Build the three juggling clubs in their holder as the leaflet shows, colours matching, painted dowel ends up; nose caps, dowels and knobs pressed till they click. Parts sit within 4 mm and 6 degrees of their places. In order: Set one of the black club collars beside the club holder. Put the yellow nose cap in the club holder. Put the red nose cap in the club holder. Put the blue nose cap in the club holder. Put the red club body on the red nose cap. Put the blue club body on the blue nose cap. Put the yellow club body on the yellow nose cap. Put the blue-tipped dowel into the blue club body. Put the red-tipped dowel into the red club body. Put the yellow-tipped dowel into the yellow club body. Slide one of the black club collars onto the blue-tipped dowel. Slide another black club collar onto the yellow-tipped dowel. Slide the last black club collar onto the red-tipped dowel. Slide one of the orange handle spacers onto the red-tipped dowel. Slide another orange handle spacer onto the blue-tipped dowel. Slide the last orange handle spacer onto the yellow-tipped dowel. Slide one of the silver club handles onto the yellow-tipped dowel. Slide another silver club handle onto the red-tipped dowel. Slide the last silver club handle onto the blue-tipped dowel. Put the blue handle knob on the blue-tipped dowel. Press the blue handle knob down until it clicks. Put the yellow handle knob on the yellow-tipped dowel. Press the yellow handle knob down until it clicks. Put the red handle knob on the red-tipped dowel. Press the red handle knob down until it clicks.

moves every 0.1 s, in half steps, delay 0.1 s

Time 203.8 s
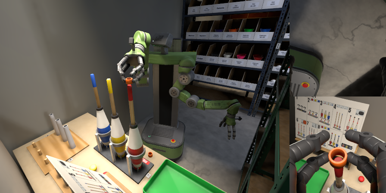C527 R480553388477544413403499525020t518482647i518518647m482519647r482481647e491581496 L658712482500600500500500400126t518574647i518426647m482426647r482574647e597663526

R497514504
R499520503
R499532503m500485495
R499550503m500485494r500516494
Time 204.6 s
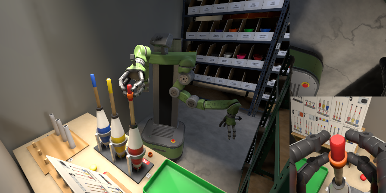C527 R480574388478544413403499525020t518482647i518518647m482519647r482481647e491605495 L658712482500600500500500400126t518574647i518426647m482426647r482574647e597663526

R499598503
R498588501
R498574501
R499560503
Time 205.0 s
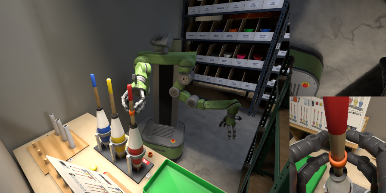C527 R480594388478544413403499525020t518482647i518518647m482519647r482481647e491622498 L658712482500600500500500400126t518574647i518426647m482426647r482574647e597663526

R499544503m500483494
R499528503r500518494
R499514503
hold
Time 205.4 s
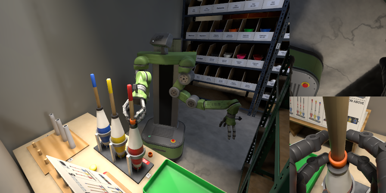C527 R480603388477544413403499525020t518482647i518518647m482519647r482481647e491628499 L658712482500600500500500400126t518574647i518426647m482426647r482574647e597663526

hold
Rm500482493r500518493
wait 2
R497498504
Rr500519493
Rm500481493
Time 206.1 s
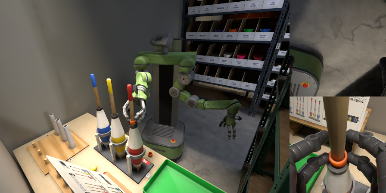C527 R480603388477544413403499525020t518482647i518518647m482519647r482481647e491628499 L658712482500600500500500400126t518574647i518426647m482426647r482574647e597663526

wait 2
Rt500495500i500505500m500486494r500514494
Rt500493500i500507500m500489494r500511494
Rm500490495r500510494
Rm500491495r500509495
Rm500492496r500508496
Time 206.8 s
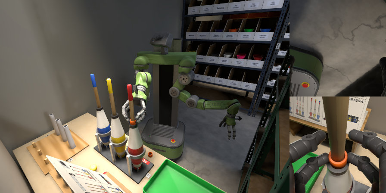C527 R480603388477544413403499525033t518476647i518524647m482520645r482481645e491628499 L658712482500600500500500400126t518574647i518426647m482426647r482574647e597663526

Rm500493497r500507497
Rt500498500i500502500m500496498r500504498
Rm500497499r500502499
Rm500499499r500501499
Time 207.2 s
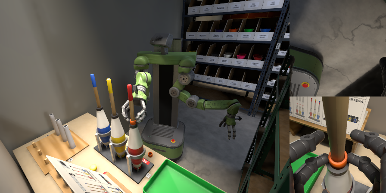C527 R480603388477544413403499525036t518474647i518526647m482520645r482480645e491628499 L658712482500600500500500400126t518574647i518426647m482426647r482574647e597663526

Rm500500499r500500499
R503498521m500501500r500499500
R511496550m500502501
R513500576500498500500m500504502r500497502
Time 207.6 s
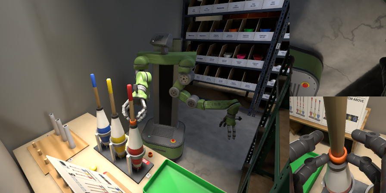C527 R481603392478543413403499525037t518473647i518527647m482521645r482479644e492630502 L658712482500600500500500400126t518574647i518426647m482426647r482574647e597663526

R504508589502494499500m500505502r500495502
R488526588502486499500t500496500i500504500m500508501r500491502
R468544580504476498500
R456556573505472497500m500505500
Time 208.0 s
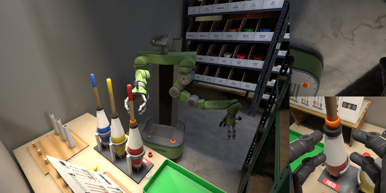C527 R479608411487544411401500514043t518470647i518529647m482528646r482471647e487642513 L658712482499600500500500400126t518574647i518426647m482426647r482574647e597663526

R451560568504470500500
R451564564504470500500
R450564562504472498500
R449566563504474498500
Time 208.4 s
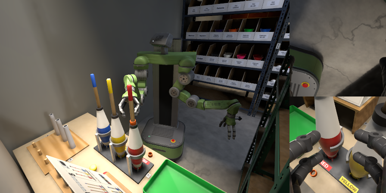C527 R469622425506546411400500493045t518469647i518531647m482531646r482469647e477654527 L658712482499600500500500400126t518574647i518426647m482426647r482574647e597663526

R449566563503474501500
R448566561503474501500
R447566559504476498500
R446568558504478498500
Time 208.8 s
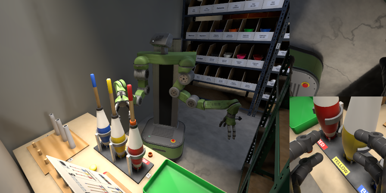C527 R459636438522547414403500475045t518469647i518531647m482531646r482469647e471661539 L658712482500600500500500400126t518574647i518426647m482426647r482574647e597663526

R446570558504480500500
R448568557503480501500
R445568556503482501500
R444568554502484499500
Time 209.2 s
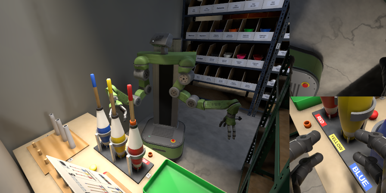C527 R448651450533549419408500462045t518469647i518531647m482531646r482469647e468666547 L658712482500600500500500400126t518574647i518426647m482426647r482574647e597663526

R443570552499486498500
R445570551496486497500
R446566549496488497500
R452556543496490497500
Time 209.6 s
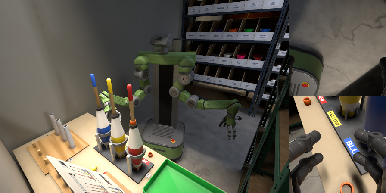C527 R436666461542546422412500452045t518469647i518531647m482531646r482469647e465669552 L658712482500600500500500400126t518574647i518426647m482426647r482574647e597663526

R460546537496492497500
R474530524497496499500
R489514510
R499502503500500500500
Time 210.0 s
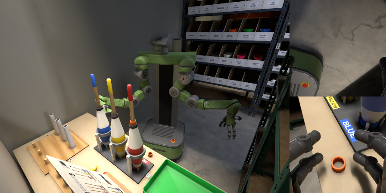C527 R430673466546544423414500449045t518469647i518531647m482531646r482469647e463670554 L658712482500600500500500400126t518574647i518426647m482426647r482574647e597663526

hold
hold
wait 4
R503524496t500503499i500496499m500498500r500503499
R505546493t500506499i500491498m500492499r500508498
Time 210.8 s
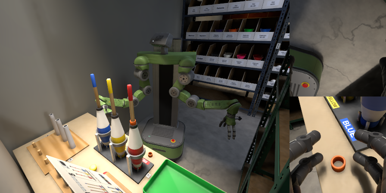C527 R430675466546544423414500449044t518470647i518530647m482531646r482469647e463671554 L658712482500600500500500400126t518574647i518426647m482426647r482574647e597663526

R506546495t500504500i500496500m500496500r500504500
R505532497t500503499i500496499m500496499r500504499
R504518498t500501501i500500501m500499501r500500501
Rt500504501i500496501m500496501r500504501
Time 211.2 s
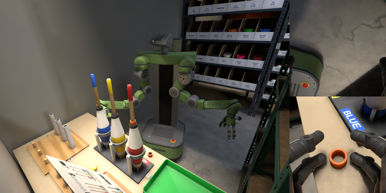C527 R432683465546544423414500449034t518475646i518524646m482525646r482475646e465673554 L658712482500600500500500400126t518574647i518426647m482426647r482574647e597663526

Rt500504501r500503501
R501500502t500505500i500495500m500495500r500504500
Rt500505500i500495500m500495500r500505500
Rt500504499i500495499m500495499r500505499
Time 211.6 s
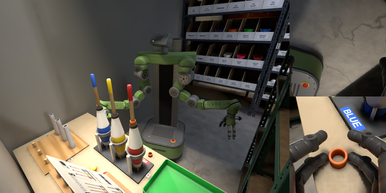C527 R432683465546544423414500449024t518480647i518520647m482521647r482478647e465674554 L658712482500600500500500400126t518574647i518426647m482426647r482574647e597663526

Rt500507498i500490497m500490497r500510497
Rt500501500i500499500m500497500r500503500
Rt500499501i500502501m500497500r500503500
R501494502t500497501r500504500
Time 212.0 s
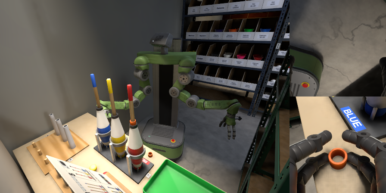C527 R432683465546544423414500449017t518483647i518517646m482520647r482479647e465674554 L658712482500600500500500400126t518574647i518426647m482426647r482574647e597663526

R499474503
R498450501i500501500m500496499r500505499
R498424496r500505499
R498408492m500495498r500506499
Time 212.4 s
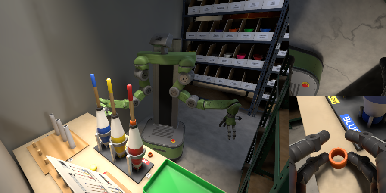C527 R431673464546544423414500449020t518482647i518518647m482521648r482480647e463670553 L658712482500600500500500400126t518574647i518426647m482426647r482574647e597663526

R498400487500498500500m500494498
R497398481r500506498
R496398478m500494498r500507498
R493398477m500493498
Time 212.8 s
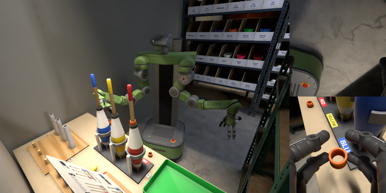C527 R431651460546544423414500448020t518482647i518518647m482520647r482480647e457661547 L658712482500600500500500400126t518574647i518426647m482426647r482574647e597663526

R493398477r500507498
R492398479r500507497
R492398479498502501500m500492497r500508497
R492398479
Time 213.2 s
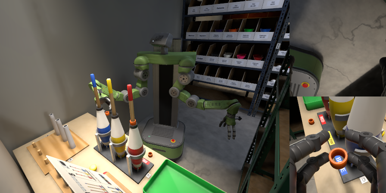C527 R429629455546544423414500449020t518482647i518518647m482520647r482480647e449648540 L658712482500600500500500400126t518574647i518426647m482426647r482574647e597663526

R490398480m500491497r500508497e465436466
R491398482500500500500
R491398482500498500500r500509497
R492398484m500491497
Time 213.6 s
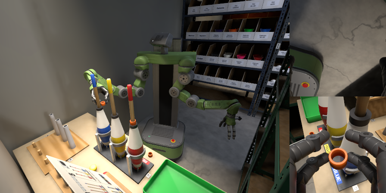C527 R427607450547544424415501448020t518482647i518518647m482520647r482480647e442631533 L658712482500600500500500400126t518574647i518426647m482426647r482574647e597663526

R492398484m500490497
R494398483r500510497
R494398483
R494398483498504501500m500489497
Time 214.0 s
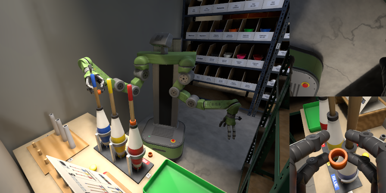C527 R425582446548545424415501447020t518482647i518518647m482520647r482480647e437612528 L658712482500600500500500400126t518574647i518426647m482426647r482574647e597663526

R494396483
R493398481r500511497
R493404481m500489497
R496412482m500488497
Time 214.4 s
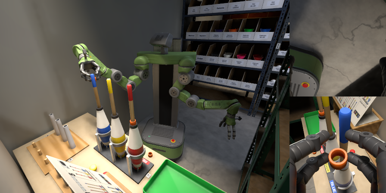C527 R424563442547545424415501448020t518482647i518518647m482520647r482480647e435590525 L658712482500600500500500400126t518574647i518426647m482426647r482574647e597663526

R497428486
R497446488r500512497
R495470494m500488496e492486493
Rr500513496
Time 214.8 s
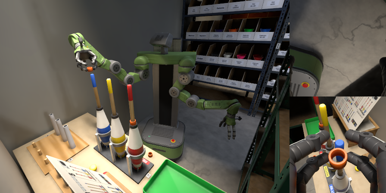C527 R423551439547544424415500448020t518482647i518518647m482519647r482480647e435577523 L658712482500600500500500400126t518574647i518426647m482426647r482574647e597662526

Rm500487496
hold
Rm500487495
R504498500r500513495
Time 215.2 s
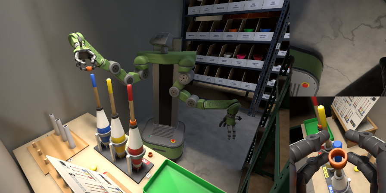C527 R423552439546544423414500449020t518482647i518518647m482519647r482480647e434579523 L658712482500600500500500400126t518574647i518426647m482426647r482574647e597662526

R513498485r500514495
R521500470m500487495
R524500466m500486495
R522500472r500514495
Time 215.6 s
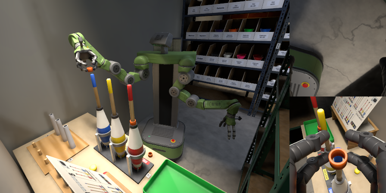C527 R426552434546544423414500448020t518482647i518518647m482519647r482481647e436578520 L658712482500600500500500400126t518574647i518426647m482426647r482574647e597662526

R515502481
R508502489
R505506496r500515495
R503510501m500485495
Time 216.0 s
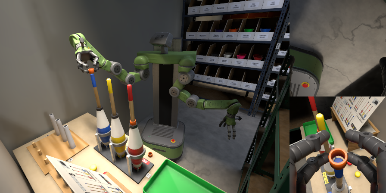C527 R428553430546544423414500449020t518482647i518518647m482519647r482481647e438579518 L658712482500600500500500400126t518574647i518426647m482426647r482574647e597662526

R501514502
R499518503m500485494r500515494
R501532502
R501550502r500516494
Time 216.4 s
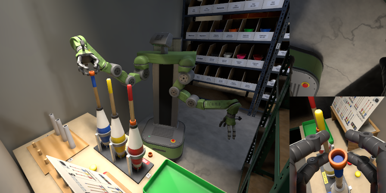C527 R428558430546544423414500449020t518482647i518518647m482519647r482481647e437585518 L658712482500600500500500400126t518574647i518426647m482426647r482574647e597662526

R501572502m500484494
R499592503
R499602503
R501602502
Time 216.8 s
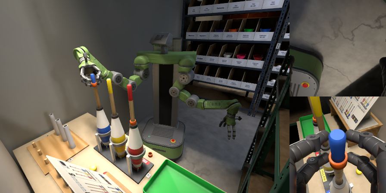C527 R428576430546544423414500449020t518482647i518518647m482519647r482481647e438603518 L658712482500600500500500400126t518574647i518426647m482426647r482574647e597662526

R501598502r500516494e504590503 Le500498500
R501588502m500483494
R500576500
R501560502r500517494
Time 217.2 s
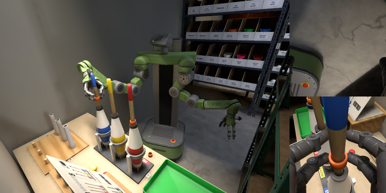C527 R428596430546544423414500449020t518482647i518518647m482519647r482481647e439620519 L658712482500600500500500400126t518574647i518426647m482426647r482574647e597662526

R501544502
R501528502500500500500
R501514502m500482494
hold
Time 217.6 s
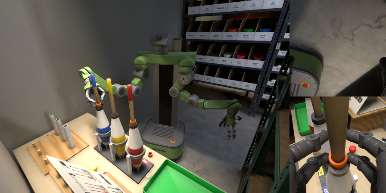C527 R428603430546544423414500449020t518482647i518518647m482519647r482481647e440626520 L658712482500600500500500400126t518574647i518426647m482426647r482574647e597662526

hold
hold
Rr500518494
hold
hold
Rm500481493
Rr500518493
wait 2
Rr500519493
hold
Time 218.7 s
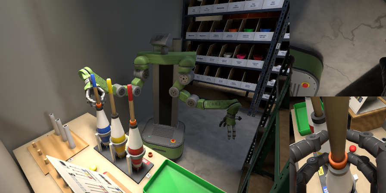C527 R428603430546544423414500449020t518482647i518518647m482519647r482481647e440626520 L658712482500600500500500400126t518574647i518426647m482426647r482574647e597662526

Rm500480493
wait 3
Rm500480492
hold
hold
Rr500520492
Rm500479492
hold
Rt500496500i500504500m500483493r500516493
Rt500493500i500507500m500487493r500512494
Rm500488493r500511494
Rm500490494r500510495
Rm500491496r500509496
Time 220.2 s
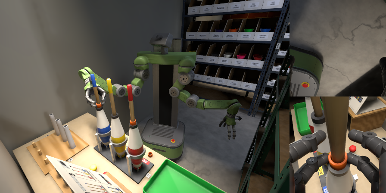C527 R428603430546544423414500449032t518476647i518524647m482519645r482481645e440626520 L658712482500600500500500400126t518574647i518426647m482426647r482574647e597662526

Rm500491496r500508496
Rt500498500i500502500m500494497r500505497
Rm500496498r500504498
Ri500502500m500497499r500503499
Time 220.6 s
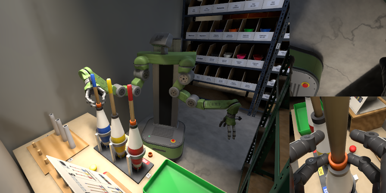C527 R429603430546544423414500449037t518473647i518526647m482520644r482480644e440626520 L658712482500600500500500400126t518574647i518426647m482426647r482574647e597662526

Rm500498500r500501500
R493498512m500499500r500500501
R479496539m500501500r500499501
R473498562500502500500r500498501
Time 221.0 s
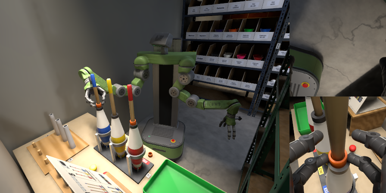C527 R426603433546544423414500449038t518473647i518527647m482520645r482479645e439626522 L658712482500600500500500400126t518574647i518426647m482426647r482574647e597662526

R491508573500510500500m500505501r500496501
R524520566503516501500t500497500i500503500m500508502r500492501
R562532541505522502500t500496500i500504500m500509502r500492501
R587542518505526502500
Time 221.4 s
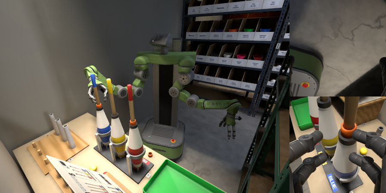C527 R430607446536545418408499460042t518471647i518529647m482527646r482473646e446637531 L658712482500600500500500400126t518574647i518426647m482426647r482574647e597662526

R597550502504528500500r500496500
R593552490504526500500r500498500
R585556478503522501500
R576560469503522501500
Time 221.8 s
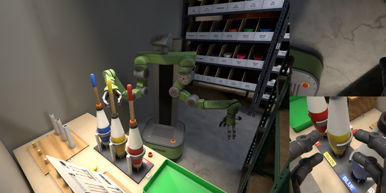C527 R450619444518547414402499479046t518469647i518531647m482530647r482469646e464652535 L658712482500600500500500400126t518574647i518426647m482426647r482574647e597662526

R570564461504522498500
R567566456504522498500
R566566452504524500500
R566564452504526500500
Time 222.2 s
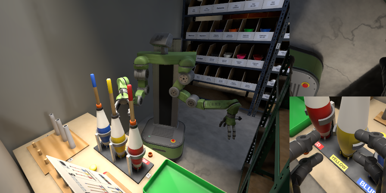C527 R464634434503550414400500497046t518469647i518531647m482531647r482469646e477661535 L658712482500600500500500400126t518574647i518426647m482426647r482574647e597662526

R564566453503526501500
R564568453503522501500
R563568456503516501500
R562568458502512499500
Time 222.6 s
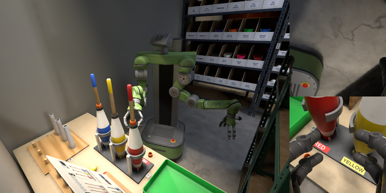C527 R478648424489553416401500513046t518469647i518531647m482531647r482469646e487666534 L658712482500600500500500400126t518574647i518426647m482426647r482574647e597662526

R562570458497510499500
R563570460494508501500
R560570464492508502500
R556566468487508502500
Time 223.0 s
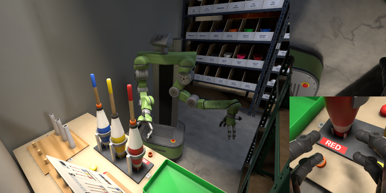C527 R492664415482550415402500520046t518469647i518531647m482531647r482469646e493671534 L658712482500600500500500400126t518574647i518426647m482426647r482574647e597662526

R548556474487508502500
R536542482490506503500
R518522491
R504504498497500499500
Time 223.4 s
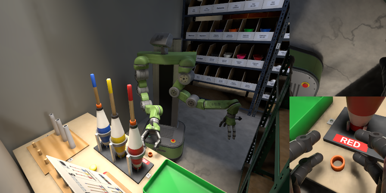C527 R500673410478544413403499524046t518469647i518531647m482531647r482469646e496674534 L658712482500600500500500400126t518574647i518426647m482426647r482574647e596662526

hold
hold
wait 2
R496498502
hold
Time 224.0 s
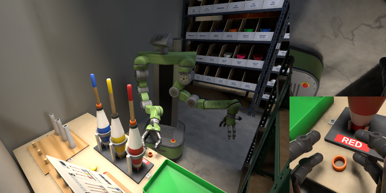C527 R499673410478544413403500524046t518469647i518531647m482531647r482469646e496674534 L658712482500600500500500400126t518574647i518426647m482426647r482574647e597662526

hold
R498524496t500502500i500498500m500499500r500501500
R496548493500502500500t500503499i500496499m500496499r500504499
R496546493t500507498i500490498m500490498r500509498
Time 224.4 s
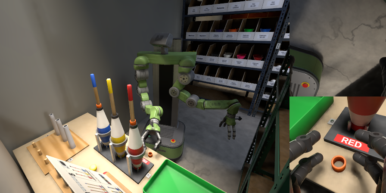C527 R499677409478544413403500524044t518470647i518530647m482530647r482469646e496675535 L658712482500600500500500400126t518574647i518426647m482426647r482574647e597662526

R498530496t500505500i500496500m500496500r500504500
R499518498t500508501i500493501m500493501r500507501
Rt500503501i500497501m500497501r500502501
Rt500504500i500495500m500496500r500504500
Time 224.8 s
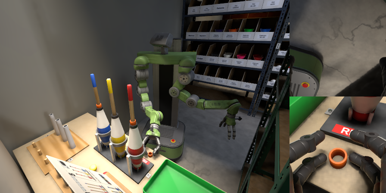C527 R499683408477544413403500525029t518478647i518523647m482523647r482476646e496676535 L658712482500600500500500400126t518574647i518426647m482426647r482574647e597662526

R499498503t500503500i500496500m500496500r500505500
Rt500503499i500495499m500495499r500504499
Rt500506498i500492497m500491497r500508497
Ri500493497r500508497
